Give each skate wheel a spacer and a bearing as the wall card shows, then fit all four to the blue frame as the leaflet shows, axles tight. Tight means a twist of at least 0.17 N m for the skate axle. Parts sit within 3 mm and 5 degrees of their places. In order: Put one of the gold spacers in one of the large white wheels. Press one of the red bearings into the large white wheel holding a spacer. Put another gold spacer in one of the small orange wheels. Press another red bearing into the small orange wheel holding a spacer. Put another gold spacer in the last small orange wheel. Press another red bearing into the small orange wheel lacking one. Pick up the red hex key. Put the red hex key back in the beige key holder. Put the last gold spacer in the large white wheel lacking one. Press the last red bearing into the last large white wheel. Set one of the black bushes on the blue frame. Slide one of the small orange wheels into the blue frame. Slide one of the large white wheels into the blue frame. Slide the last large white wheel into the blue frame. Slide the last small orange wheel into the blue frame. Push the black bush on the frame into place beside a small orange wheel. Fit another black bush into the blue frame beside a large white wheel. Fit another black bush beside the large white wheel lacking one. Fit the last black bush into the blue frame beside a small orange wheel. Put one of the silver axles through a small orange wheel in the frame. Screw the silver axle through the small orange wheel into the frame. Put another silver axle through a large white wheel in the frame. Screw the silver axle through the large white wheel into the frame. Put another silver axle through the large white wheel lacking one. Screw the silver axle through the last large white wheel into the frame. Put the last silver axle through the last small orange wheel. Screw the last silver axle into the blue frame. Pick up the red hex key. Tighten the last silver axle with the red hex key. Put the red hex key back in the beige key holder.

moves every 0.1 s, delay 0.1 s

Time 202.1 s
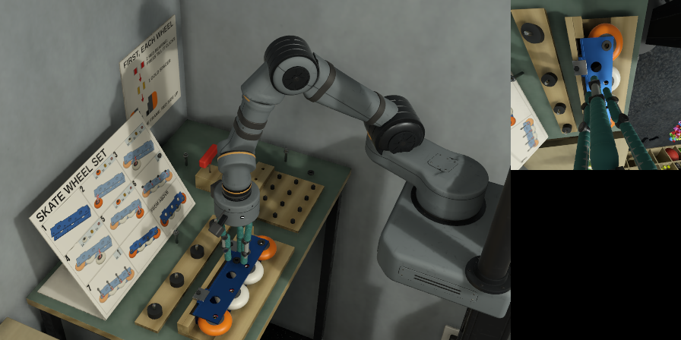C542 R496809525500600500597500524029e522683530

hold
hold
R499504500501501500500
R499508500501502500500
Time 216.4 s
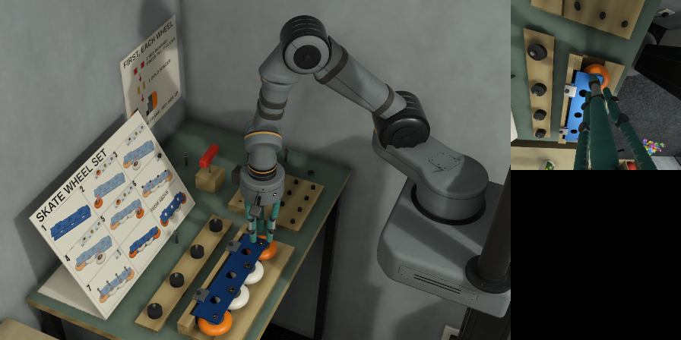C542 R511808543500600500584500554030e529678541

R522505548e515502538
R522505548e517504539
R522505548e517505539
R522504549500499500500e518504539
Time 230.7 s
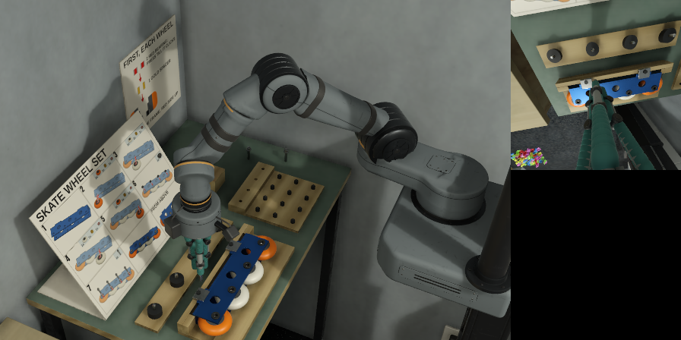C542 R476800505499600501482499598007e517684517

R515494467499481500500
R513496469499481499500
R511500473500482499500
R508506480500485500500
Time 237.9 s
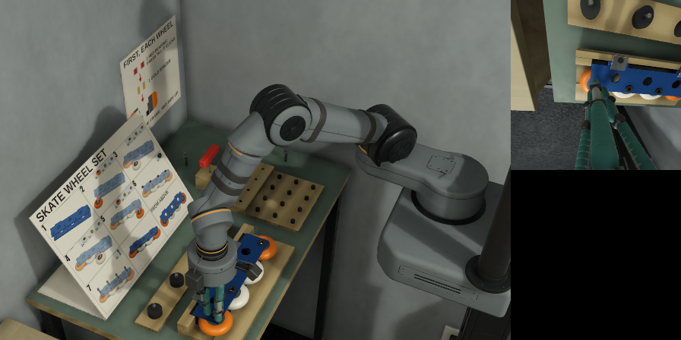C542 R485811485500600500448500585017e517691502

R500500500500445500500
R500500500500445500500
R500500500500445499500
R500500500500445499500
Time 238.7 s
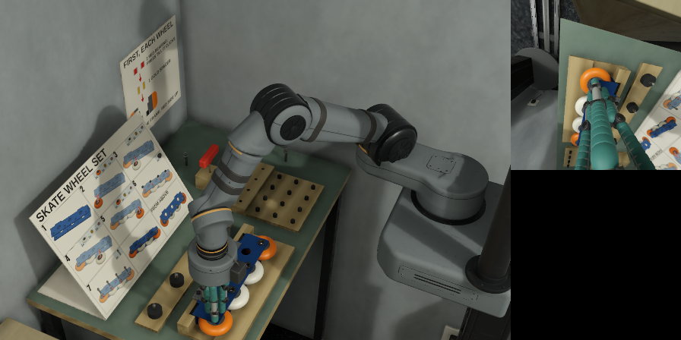C542 R485811485500600499419499441017e517691503

R500500499500445500500
R500500500500445500500e502503502
R500500500500448500496
R500500501500466500500
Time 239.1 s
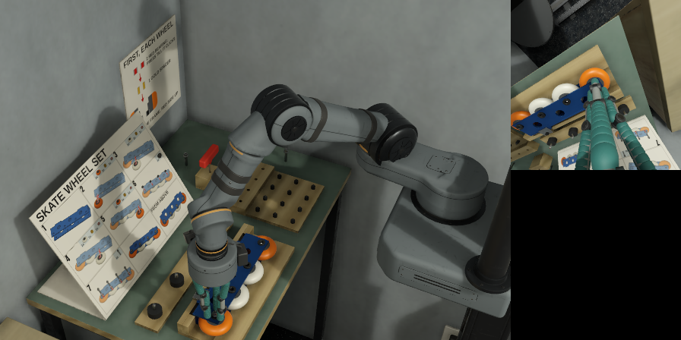C542 R485811485500600500489500401017e518692503

R500500500500489500483
R500500500500519500500
R500500499500543500500
R500500499500554500500
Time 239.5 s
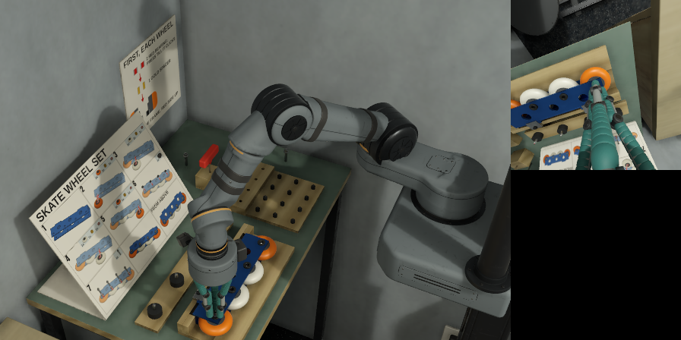C542 R485811485500600500488500401009e518692503

R500500499500556500500
R500500499500556500500
R500500499500555500500
R500500499500555500500
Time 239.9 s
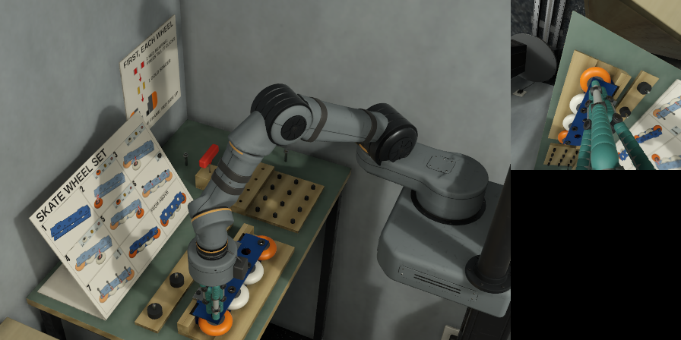C542 R485811485500600500418500442008e517692503

R500500499500556500500
R500500499500555500500
R500500499500555500500
R500500499500555500500
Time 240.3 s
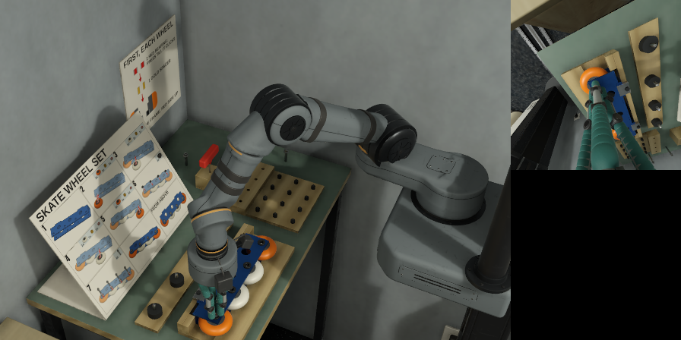C542 R485811485500600500402500521008e517691502

R500500499500555500500
R500500499500555501500e502501501
R500500499500556501500
R500500499500556500500
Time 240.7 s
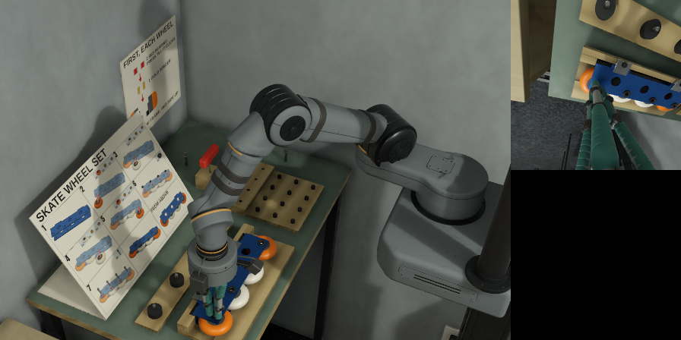C542 R485811485500600501450499587008e517691502

R500500499500555500500
R500500499500555500500
R500500499500556500500
R500500499500556500500
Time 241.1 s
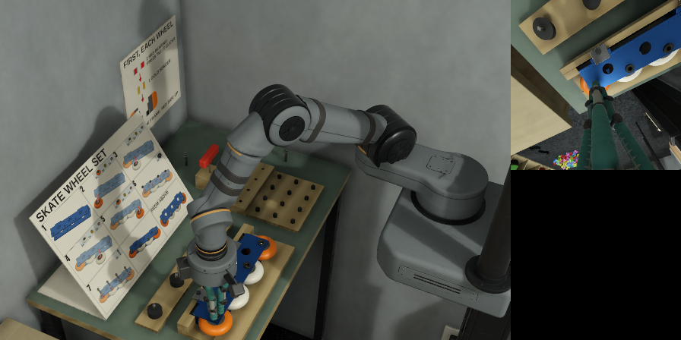C542 R485811485500600500530500595008e517691502

R500500499500555501500
R500500499500555501500
R500500499500555500500
R500500499500556500500
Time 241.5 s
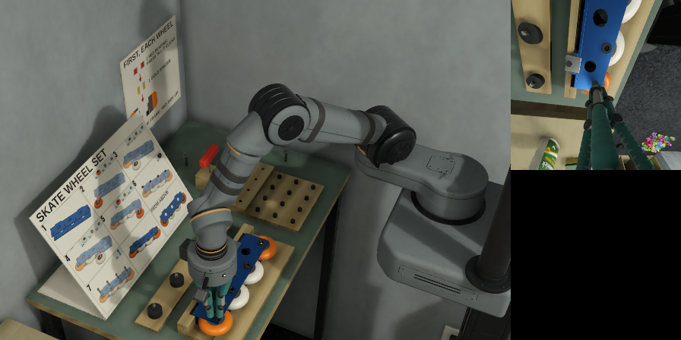C542 R485811485500600500591500542008e516691502

R500500499501555500500e502502501
R500500499501555500500
R500500499500555501500
R500500499500556501500
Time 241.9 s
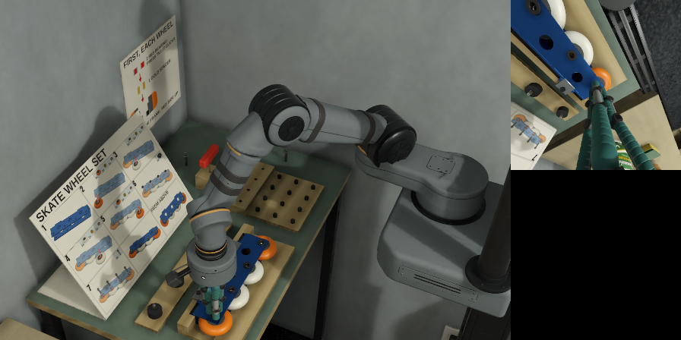C542 R485811485500600500592500461008e516691502

R500500499500552500500
R500500499500532500500
R500500499500511500500
hold
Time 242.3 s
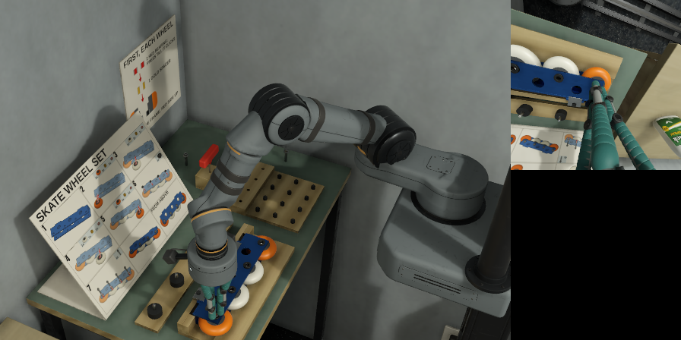C542 R485811485500600500554500416008e516691502

hold
R500500498500499500510
R500500498500495500509
R500500498500477500500
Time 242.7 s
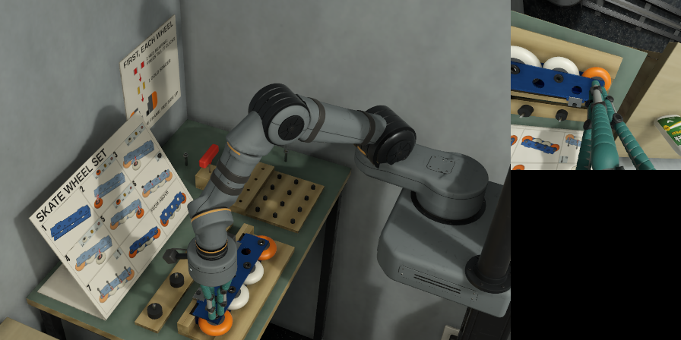C542 R485811485500600500554500416011e516691502

R500500500500457499500
R500500501500447499500
R500500501499445500500
R501500501499445500500
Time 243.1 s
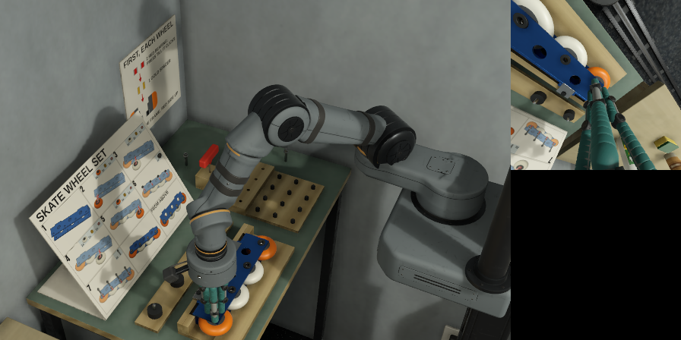C542 R485811485500600500594500465017e516691502

R501500501500445500500
R500500500500445500500
R500500500500445499500
R500500500500445499500
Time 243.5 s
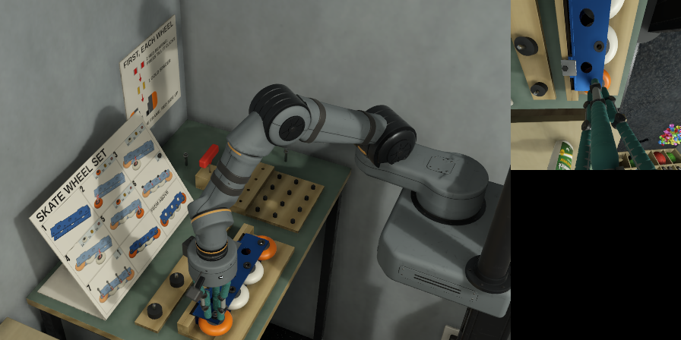C542 R485811485500600500589500545017e517691502

R500500500499445500500
R500500500499445500500
R500500500500445500500
R500500500500445500500
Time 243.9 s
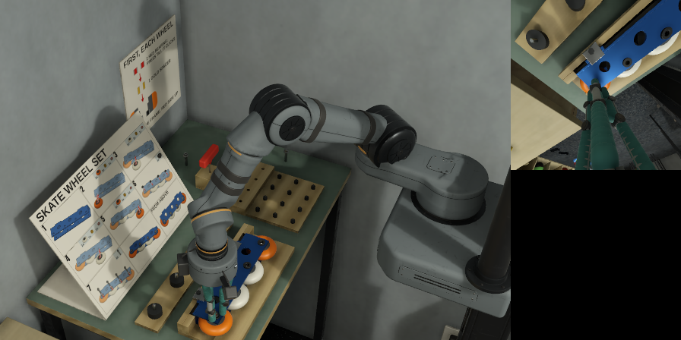C542 R485811485500600500527500596017e517691502

R500500500500445499500
R500500500500445499500
R499500500500445500500
R499500500499445500500
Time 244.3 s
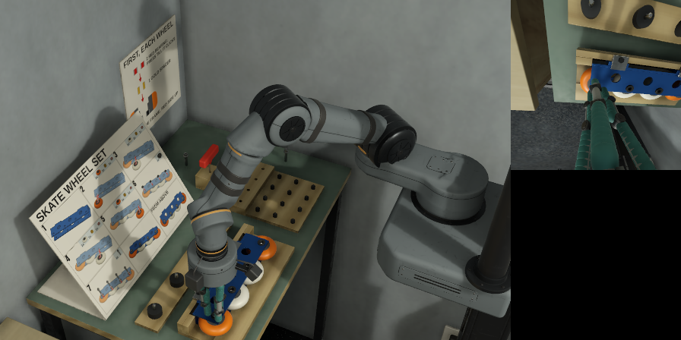C542 R485811485500600500447500585017e517691502

R500500500500445500500
R500500500500445500500
R500500500500445499500
R500500500500445499500
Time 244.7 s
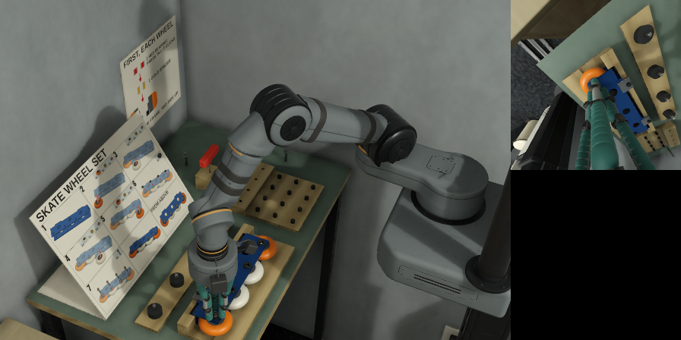C542 R485811485499600500402499519017e517691502

R500500500500445500500
R500500500500445500500e504502503
R500500500500445500500
R500500500500445500500
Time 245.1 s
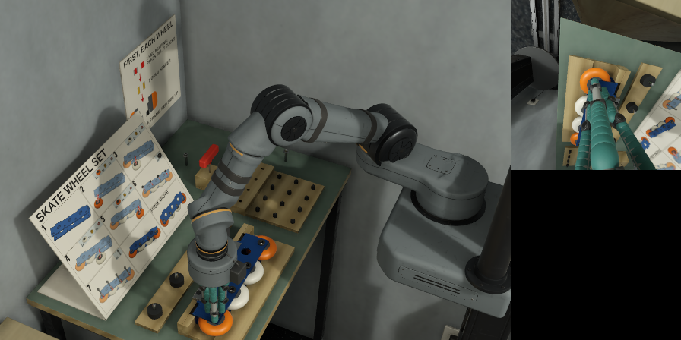C542 R485811485499600500420500440017e517692503

R500500500500445499500
R500501500500445499500
R500501500499449500496
R500500500499466500500
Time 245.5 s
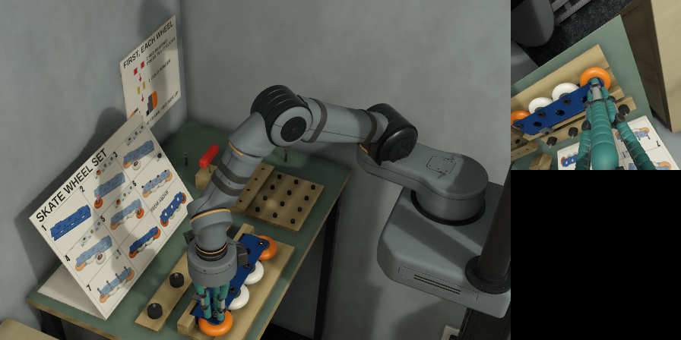C542 R485811485500600500489500401017e517692503

R500499500500489500483
R500500500500519500500
R500500499500543500500
R500500499500554500500
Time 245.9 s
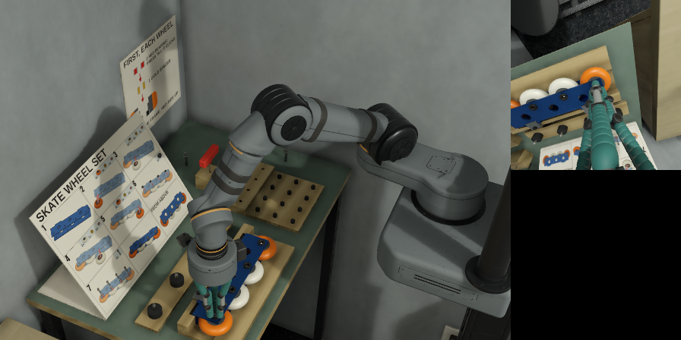C542 R485811485500600499488499401008e517692503

R500500499501556500500
R500500499501556500500
R500500499500556500500
R500500499500555500500
